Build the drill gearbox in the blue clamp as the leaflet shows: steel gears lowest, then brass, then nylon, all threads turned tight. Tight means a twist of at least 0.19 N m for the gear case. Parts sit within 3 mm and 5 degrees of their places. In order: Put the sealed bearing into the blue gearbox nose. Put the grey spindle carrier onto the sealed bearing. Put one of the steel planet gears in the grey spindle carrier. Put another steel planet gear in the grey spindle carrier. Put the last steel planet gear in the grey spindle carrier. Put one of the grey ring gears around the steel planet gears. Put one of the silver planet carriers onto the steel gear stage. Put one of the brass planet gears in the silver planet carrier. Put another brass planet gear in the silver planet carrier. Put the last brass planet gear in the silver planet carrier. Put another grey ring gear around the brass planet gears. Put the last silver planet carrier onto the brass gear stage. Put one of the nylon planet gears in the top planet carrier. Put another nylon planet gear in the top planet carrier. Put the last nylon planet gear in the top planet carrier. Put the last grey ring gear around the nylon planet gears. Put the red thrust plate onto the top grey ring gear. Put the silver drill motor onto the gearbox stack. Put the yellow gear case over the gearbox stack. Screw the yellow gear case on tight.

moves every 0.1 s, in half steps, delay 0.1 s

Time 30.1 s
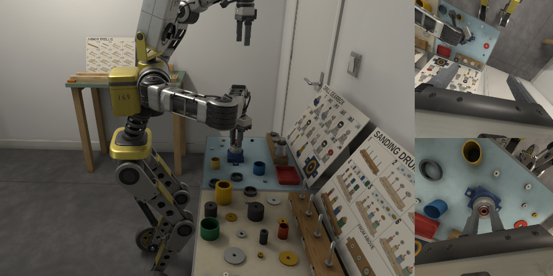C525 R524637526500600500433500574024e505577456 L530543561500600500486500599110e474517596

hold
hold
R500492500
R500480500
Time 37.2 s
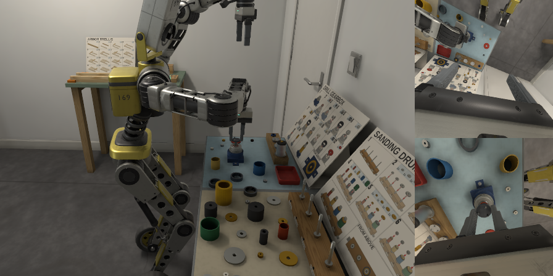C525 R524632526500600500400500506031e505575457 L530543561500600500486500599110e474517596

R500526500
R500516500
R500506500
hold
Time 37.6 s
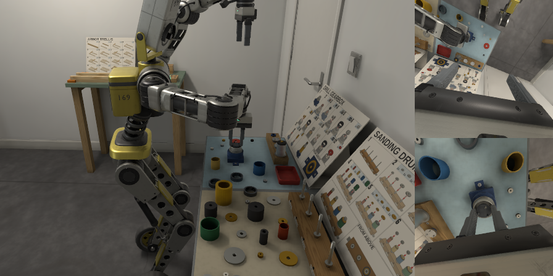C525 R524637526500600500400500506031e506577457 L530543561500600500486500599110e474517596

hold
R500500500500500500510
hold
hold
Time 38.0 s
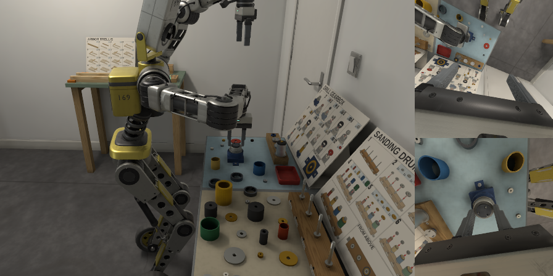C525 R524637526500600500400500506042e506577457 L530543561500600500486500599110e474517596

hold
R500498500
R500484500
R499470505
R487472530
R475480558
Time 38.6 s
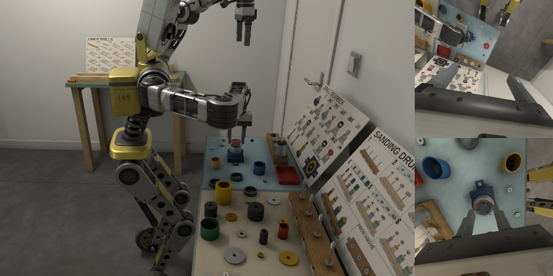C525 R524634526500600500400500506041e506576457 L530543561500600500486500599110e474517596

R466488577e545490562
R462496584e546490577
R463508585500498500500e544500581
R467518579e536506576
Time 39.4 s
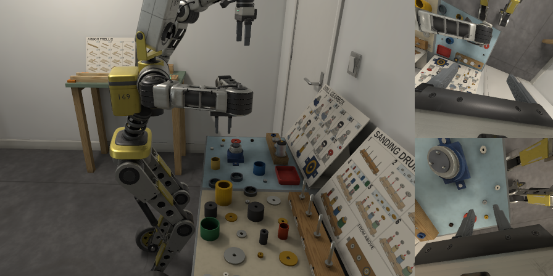C525 R512635553500600499400500505041e520576482 L530543561500600500486500599110e474516596

R500512500
R500506500
R500504500
hold
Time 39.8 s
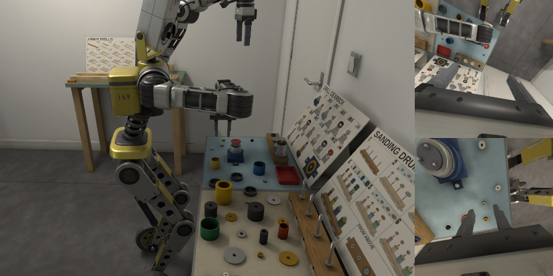C525 R512640554500600500400500505041e520578483 L530542561500600500486500599110e474516597

hold
hold
R500520500502500499481
R500542500
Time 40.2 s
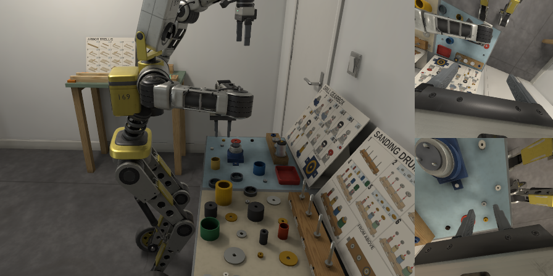C525 R512640554500600500400500505041e520578483 L530543561500600500486500599110e474516597

R499548498
R500542500
R500532500
R500522500
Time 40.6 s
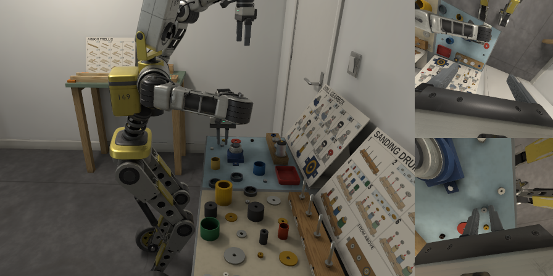C525 R512650554500600500400500505022e520584483 L530543561500600500486500599110e474516597

R500510500
R500504500
hold
hold
R500500500500500500478
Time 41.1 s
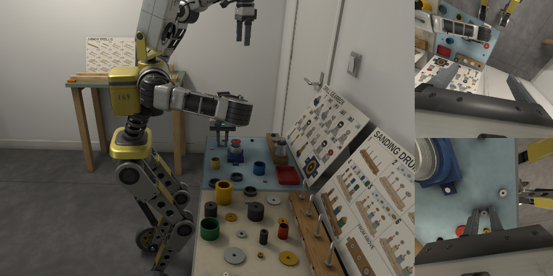C525 R512652554500600500400500505022e519585483 L530543561500600500486500599110e474516597

hold
hold
hold
R500496500
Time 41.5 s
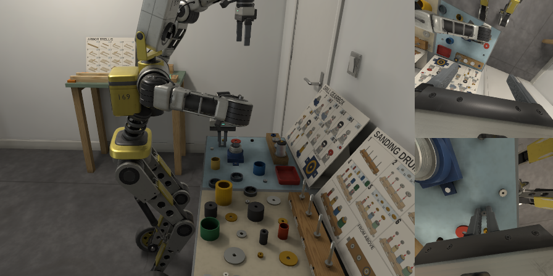C525 R512652554500600500400500505012e519585483 L530543561500600500486500599110e474516597

R500484500
R500466500
R502438499
R502414492498502501500e501448490
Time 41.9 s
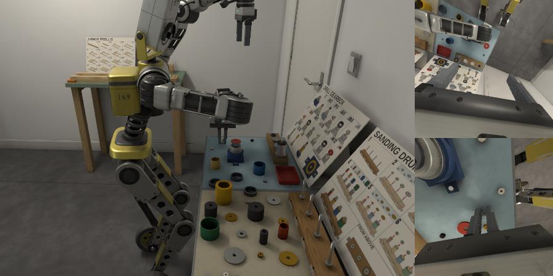C525 R512647554500600500400500505012e520584483 L530543561500600500486500599110e474516596

R506412478498508501500
R511426464500518500500
R518454446501528502500
R522482430498536501500
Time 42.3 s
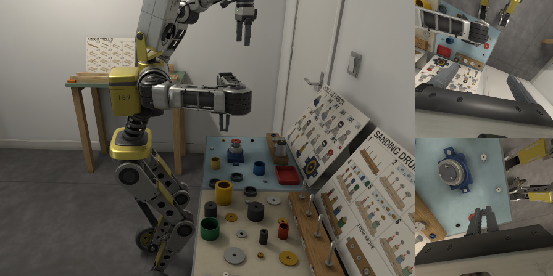C525 R514630548501600501401500514012e518574477 L530543561500600500486500599110e474517596

R524498422498538501500
R526504421500538500500
R524504429500536500500
R519504441500530500500
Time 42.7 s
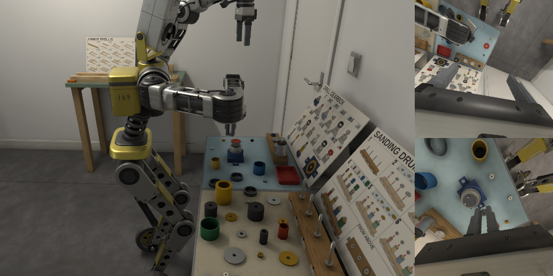C525 R519629532500600501409500541012e509574462 L530543561500600500486500599110e474517596

R513502458500520500500
R508502474497512499500
R505500485497506499500e492494491
R504500491500504500500e493494492
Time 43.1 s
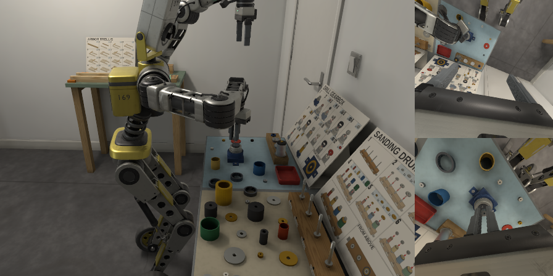C525 R522630524500600500415500553012e503574454 L530543561500600500486500599110e474517596

Re496496498 Le500500500
hold
hold
hold
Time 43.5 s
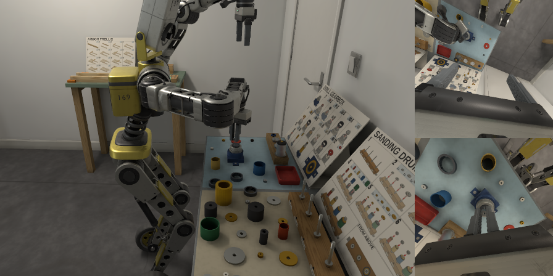C525 R522630523500600500416500554012e502574453 L530543561500600500486500599110e474517596

R498512501
R500524500
R500522500
R500514500
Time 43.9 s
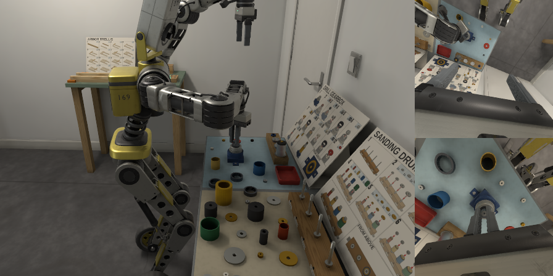C525 R522633523500600500416500554012e502575453 L530543561500600500486500599110e474517596

R498514501
R500514500
hold
hold
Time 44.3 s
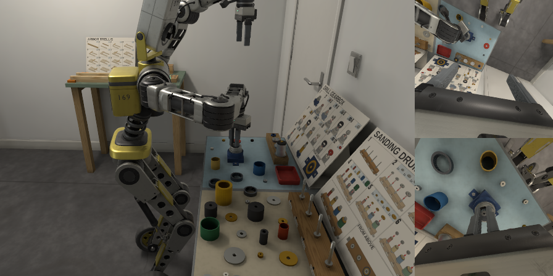C525 R522636523500600500416500554012e503576453 L530543561500600500486500599110e474517596

R500500500
hold
R500500500500500500510
hold
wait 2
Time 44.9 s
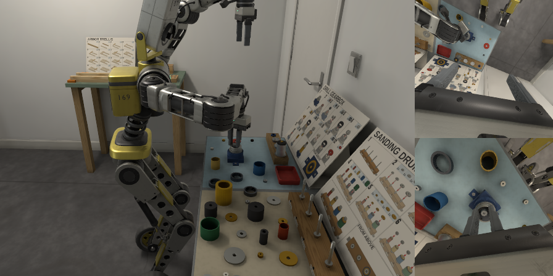C525 R522636523500600500416500554022e502576453 L530543561500600500486500599110e474517596

R500498500
R500484500
R504472495
R520472470500496500500
R538480442500492500500
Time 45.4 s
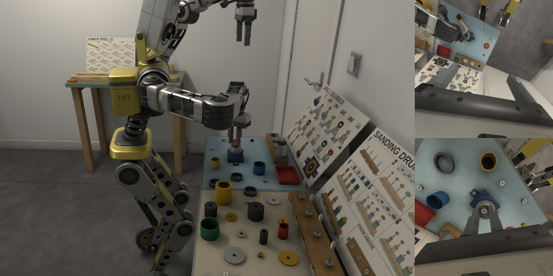C525 R522633523500600500416500554022e502575453 L530543561500600500486500599110e474517596

R550488423500490500500
R555496415500490500500
R558500412500490500500
R558502412500488500500
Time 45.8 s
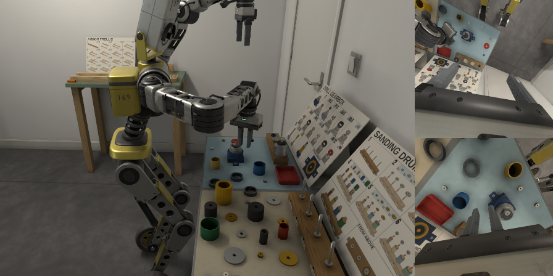C525 R532630508500600501413500549022e494575446 L530543561500600500486500599110e474517596

R559508414497486499500e479498487
R555516418497486499500e485496490
R541530438
R524542461
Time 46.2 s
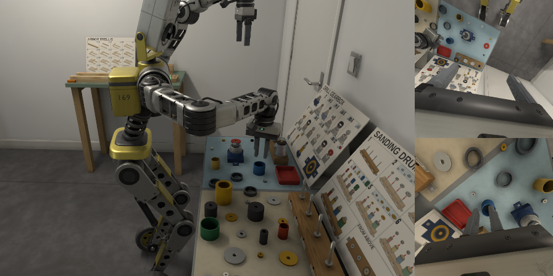C525 R544631489500600500408500540022e489575443 L530543561500600500486500599110e474517596

R512538481
R504528495
R501516502
R500510500
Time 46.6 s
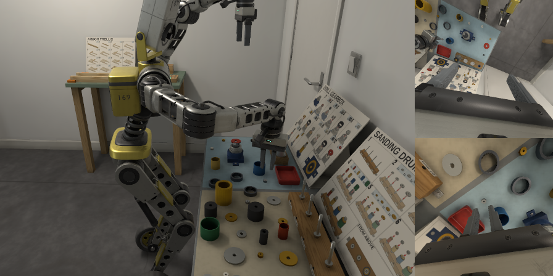C525 R548638484500600500408500539022e489577443 L530543561500600500486500599110e474517596

R500504500
hold
hold
R500522500
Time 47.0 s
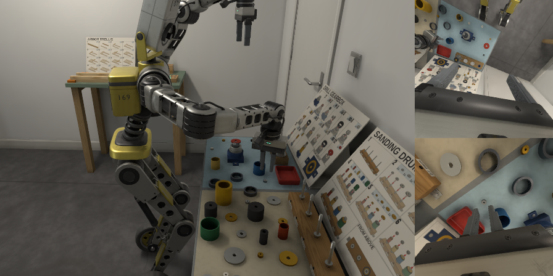C525 R548640484500600500408500539022e489577443 L530543561500600500486500599110e474517596

R501542502
R499548503
R499540503
R498532501
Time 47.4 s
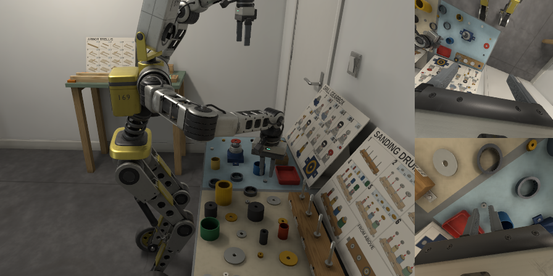C525 R548647484500600500408500539022e490579443 L530543561500600500486500599110e474517596

R500522500
R500512500
R500504500
hold
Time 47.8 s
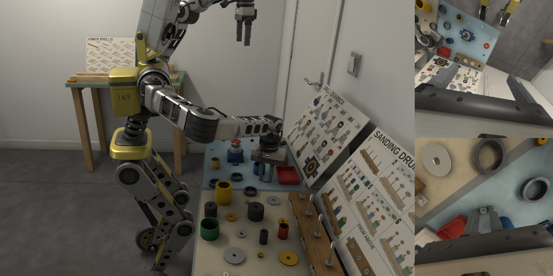C525 R548652484500600500408500539022e491581444 L530543561500600500486500599110e474517596

hold
R500500500500500500478
hold
hold
hold
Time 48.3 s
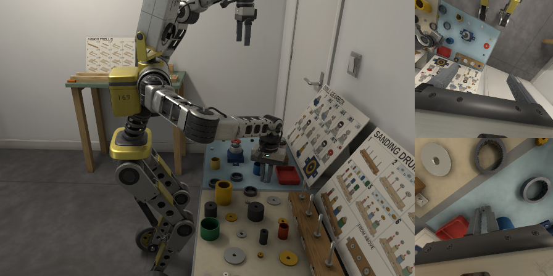C525 R548652484500600500408500539013e491581444 L530543561500600500486500599110e474517596

R500492500
R500476500
R500452500
R498428504
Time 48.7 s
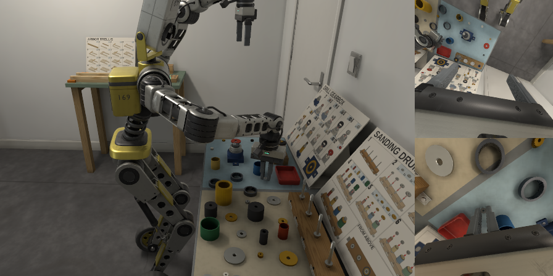C525 R548649484500600500408500539012e490580443 L530543561500600500486500599110e474517596

R492418514500496500500
R484422528500490500500
R479440540501480502500
R475462544501470502500e508486507
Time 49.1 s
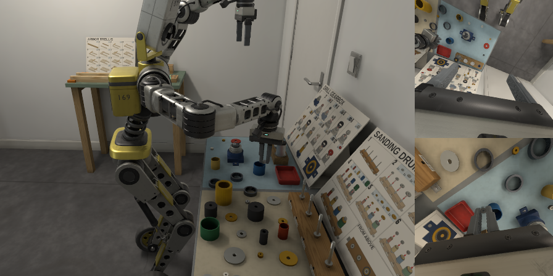C525 R546634487501600500407500536012e489577442 L530543561500600500486500599110e474517596

R471482551500466500500e512486509
R467494560500464500500
R464500566500462500500
R462502567501462502500
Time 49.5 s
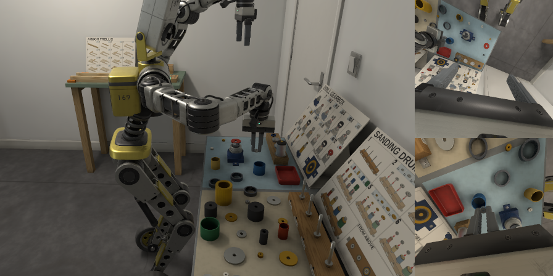C525 R539629500500600500400500509012e492574444 L530543561500600500486500599110e474517596

R464502566501464502500
R462502567500464500500
R461504566500464500500
R461504566500464500500
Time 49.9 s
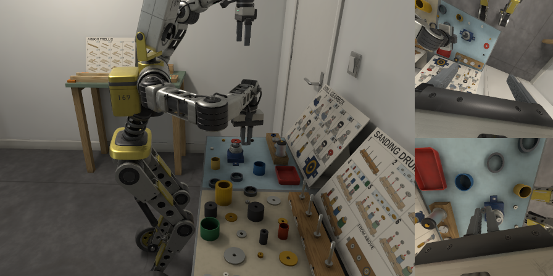C525 R531629515500600500402500482012e498574449 L530543561500600500486500599110e474517596

R466502561501466502500e534494536
R472500553501470502500
R480500537502478499500
R486502524502486499500
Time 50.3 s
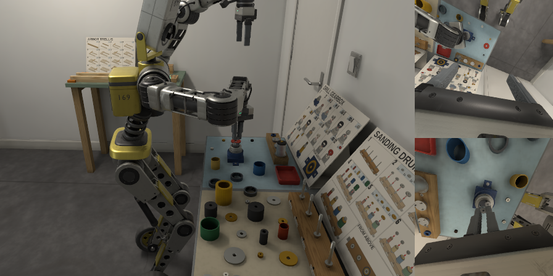C525 R525630526500600500408499461012e505573456 L530543561500600500486500599110e474517596

R492502514
R496500509500496500500
R498500504
hold
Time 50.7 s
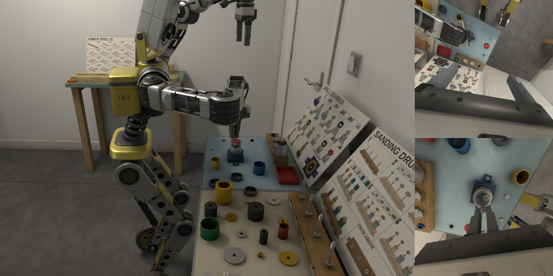C525 R522630530500600500411500454012e507574459 L530543561500600500486500599110e474517596

R500500500
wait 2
R500512500
R499524498
R499522498
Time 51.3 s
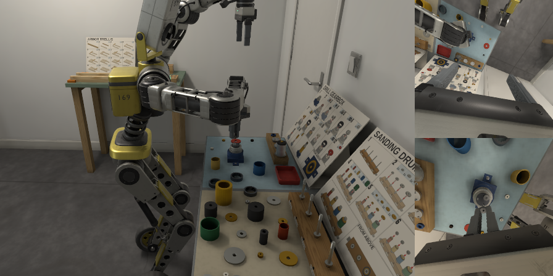C525 R522630530500600500411500454012e507574459 L530543561500600500486500599110e474517596

R500514500
R500512500
R502514499
hold
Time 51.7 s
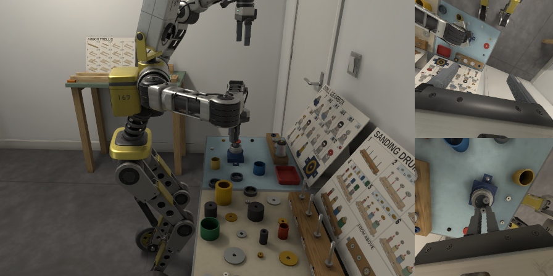C525 R522635529500600500411500454012e507576459 L530543561500600500486500599110e474517596

hold
hold
hold
R500500500500500500510
hold
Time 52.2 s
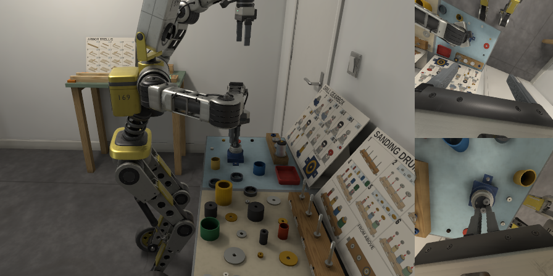C525 R522636529500600500411500454012e507576459 L530543561500600500486500599110e474517596

hold
hold
R498492501
R498478501
R500470484500502500500
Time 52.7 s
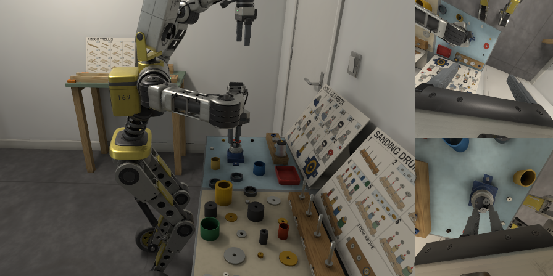C525 R522636529500600500411500454022e507576459 L530543561500600500486500599110e474517596

R504474454500508500500
R506484437501518502500
R506494434500528500500
R505498433498536501500
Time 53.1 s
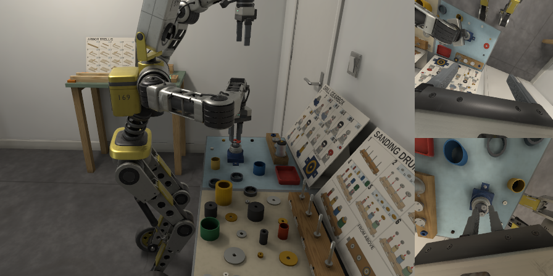C525 R523630521500600501408500460022e501575452 L530543561500600500486500599110e474517596

R506500421498538501500
R508500408500538500500
R507500404500538500500
R507500404500538500500
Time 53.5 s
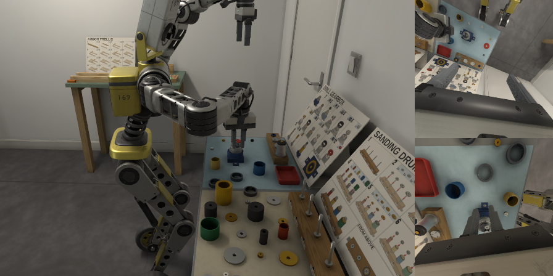C525 R524630507500600500401500483022e488575442 L530543561500600500486500599110e474517596

R507500404500538500500
R507500404498538501500
R507500404498538501500
R508500408499538498500
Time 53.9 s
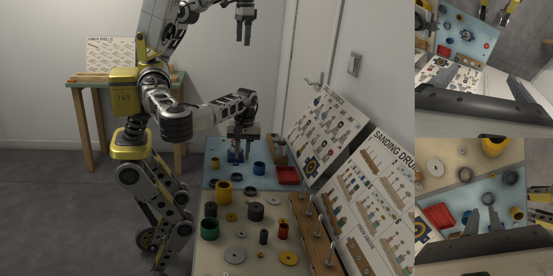C525 R526630484500600501401500515022e473576435 L530543561500600500486500599110e474517596

R508502413499538498500
R506506421498538501500
R505510435498538501500
R505520444500530500500
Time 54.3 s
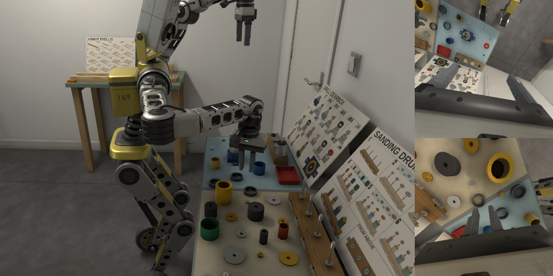C525 R527630467500600500408500539022e463576432 L530542561500600500486500599110e474517596

R504536447
R503540457500504500500
R501534477
R501522493
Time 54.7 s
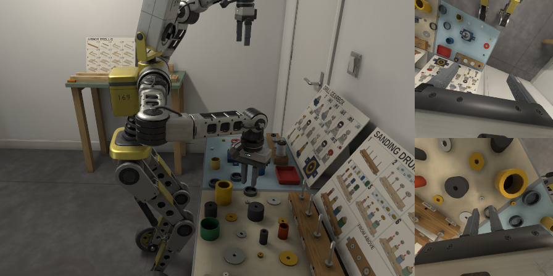C525 R528637454500600501416499554022e459576431 L530543561500600500486500599110e474517596

R500514500
hold
R501502502
hold
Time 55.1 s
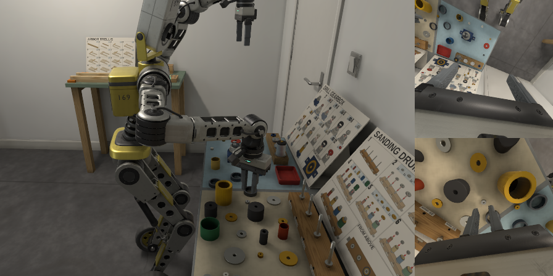C525 R528640453500600500416500554022e460577431 L530543561500600500486500599110e474517596

hold
R500522500
R500542500
R500548500
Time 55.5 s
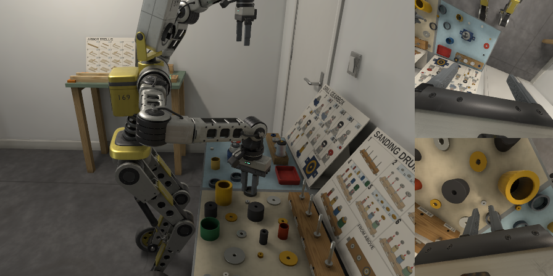C525 R528643453500600500416500554022e460577432 L530543561500600500486500599110e474517596

R501542502
R500532500
R500522500
R498512501
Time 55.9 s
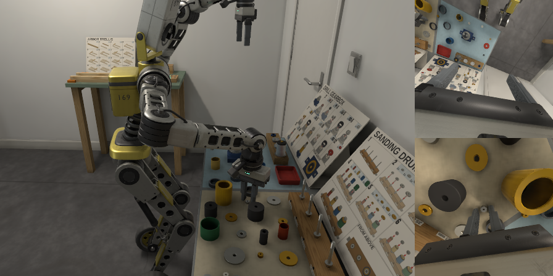C525 R528651453500600500416500554022e462577432 L530543561500600500486500599110e474517596

hold
hold
hold
R502498499500500500478
hold
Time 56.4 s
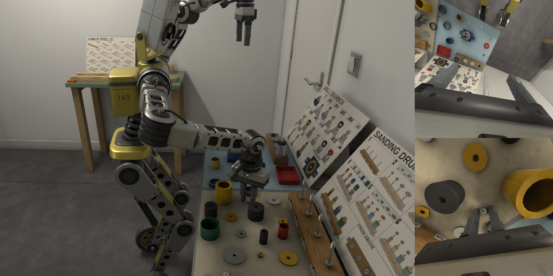C525 R528652453500600500416500554022e462577432 L530543561500600500486500599110e474517596

hold
hold
R500492500
R500478500
R499454503
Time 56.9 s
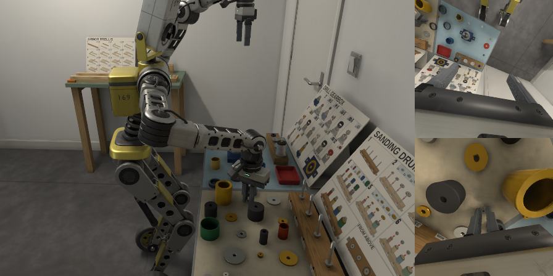C525 R528652453500600500416500554012e462577432 L530543561500600500486500599110e474517596

R500426509
R498416522500504500500
R498424540500510500500
R499444556498518501500
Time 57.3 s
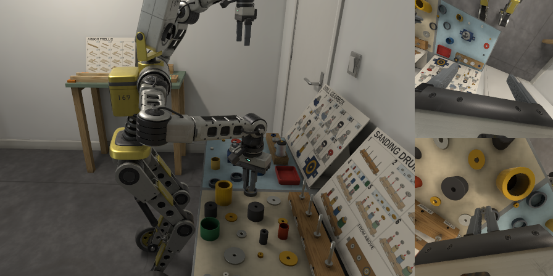C525 R528640455500600500416500555012e460576432 L530543561500600500486500599110e474517596

R501466559498528501500
R501484566501536502500
R500492576503538501500
R498498586500538500500
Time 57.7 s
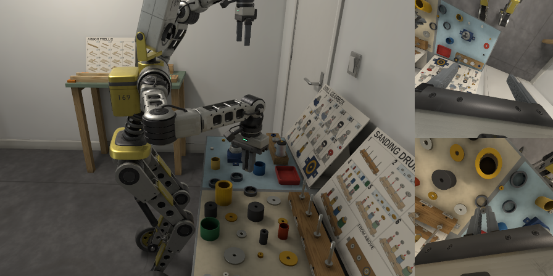C525 R528629466500600499426501568012e465576433 L530543561500600500486500599110e474517596

R499502591500538500500
R501502591500538500500
R501502591502540499500e565500525
R499502591502540499500e566496531
